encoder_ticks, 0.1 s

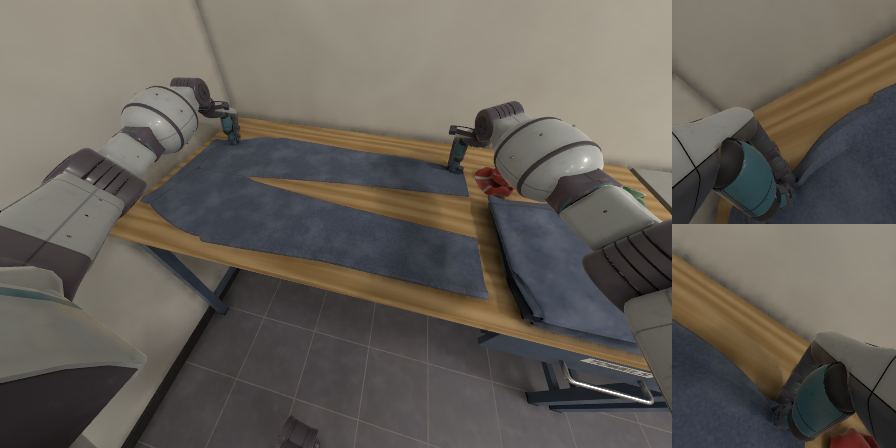R joints 104 15 -69 49 52 -57 25, 1041 -62 821, 0 1 -100, 98 18 0, 0, tips 21 46 153, 25 65 155, 5 60 154. L joints 85 56 -32 47 58 -58 -1, 848 798 821, 0 0 -100, -94 -34 0, 0, tips 21 -43 153, 28 -61 154, 7 -59 154. Torso joints 373. Base. Head 25 50. Camera 223 32 1319, 58 27 -77, 42 -91 0
3235,2220,1264,2611,2644,1403,2334,0,21,46,153,25,65,155,5,60,154,3015,2681,1684,2578,2709,1394,2041,0,21,-43,153,28,-61,154,7,-59,154,373,0,0,2048,2333,2617

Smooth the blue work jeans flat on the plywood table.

3233,2226,1264,2624,2640,1399,2340,0,25,76,141,29,44,145,7,51,149,3008,2686,1686,2588,2710,1393,2045,0,25,-72,142,29,-44,146,7,-51,150,373,0,0,2048,2333,2617
